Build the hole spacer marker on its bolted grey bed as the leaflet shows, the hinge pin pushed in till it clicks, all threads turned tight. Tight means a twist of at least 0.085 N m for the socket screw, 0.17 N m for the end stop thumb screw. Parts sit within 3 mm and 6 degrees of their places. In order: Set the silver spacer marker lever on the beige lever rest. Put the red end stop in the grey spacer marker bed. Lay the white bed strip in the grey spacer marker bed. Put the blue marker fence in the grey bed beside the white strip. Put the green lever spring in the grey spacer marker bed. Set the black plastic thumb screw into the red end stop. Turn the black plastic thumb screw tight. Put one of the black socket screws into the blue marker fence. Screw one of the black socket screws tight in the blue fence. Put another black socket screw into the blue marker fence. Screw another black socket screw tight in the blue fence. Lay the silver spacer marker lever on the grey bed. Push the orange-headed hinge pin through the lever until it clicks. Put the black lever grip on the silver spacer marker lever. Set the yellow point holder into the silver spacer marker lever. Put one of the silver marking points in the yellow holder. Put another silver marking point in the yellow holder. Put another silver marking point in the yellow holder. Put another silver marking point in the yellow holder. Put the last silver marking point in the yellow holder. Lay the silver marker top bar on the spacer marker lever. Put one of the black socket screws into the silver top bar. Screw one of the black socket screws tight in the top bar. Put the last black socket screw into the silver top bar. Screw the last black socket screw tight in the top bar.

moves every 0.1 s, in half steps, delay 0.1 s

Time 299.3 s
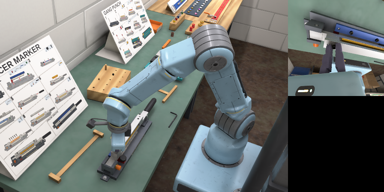C538 R493701422499600500496500600009e550592411

hold
hold
R500500500500498500510
R500500500500500500508
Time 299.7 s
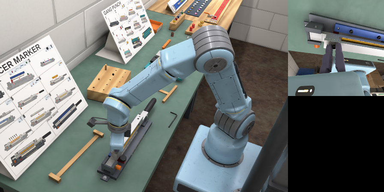C538 R493701422499600500499500600009e550592411

hold
hold
R500500502
R501498504
